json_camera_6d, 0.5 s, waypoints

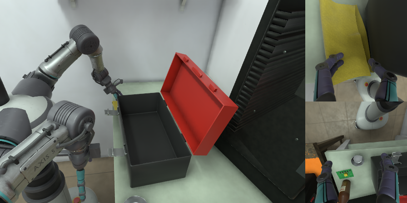R -158 174 454, -6 82 57, -18 -57 80, 83, tips 0 -50 96, 8 49 97, -8 49 97. L -160 -6 1001, 52 73 43, 10 45 -89, 44, tips 0 28 96, 8 -27 97, -8 -27 97. Camera 634, 6 -82 -57
{"right": {"position": [-0.158, 0.174, 0.454], "rotation": [-0.981, 0.054, -0.184, -0.181, -0.575, 0.798], "gripper": 0.083, "thumb": [0.000, -0.050, 0.096], "index": [0.008, 0.049, 0.097], "middle": [-0.008, 0.049, 0.097]}, "left": {"position": [-0.160, -0.006, 1.001], "rotation": [0.845, -0.511, -0.158, 0.105, 0.447, -0.888], "gripper": 0.044, "thumb": [0.000, 0.028, 0.096], "index": [0.008, -0.027, 0.097], "middle": [-0.008, -0.027, 0.097]}}

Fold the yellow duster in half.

{"right": {"position": [-0.158, 0.174, 0.454], "rotation": [-0.981, 0.054, -0.184, -0.181, -0.575, 0.798], "gripper": 0.083, "thumb": [0.000, -0.050, 0.096], "index": [0.008, 0.049, 0.097], "middle": [-0.008, 0.049, 0.097]}, "left": {"position": [-0.143, -0.009, 1.013], "rotation": [0.885, -0.464, -0.025, 0.294, 0.601, -0.743], "gripper": 0.044, "thumb": [0.000, 0.028, 0.096], "index": [0.008, -0.027, 0.097], "middle": [-0.008, -0.027, 0.097]}}
